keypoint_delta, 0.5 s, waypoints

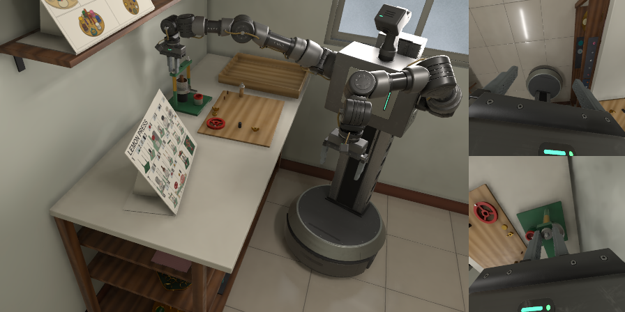R -241 788 1624, 0 100 0, -92 0 39, 23. L 380 767 931, 0 100 0, -79 0 61, 110. Base. Camera 1001, 3 62 78, 100 -5 0

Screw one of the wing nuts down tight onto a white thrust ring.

R500485500507501497492500503 B500500500
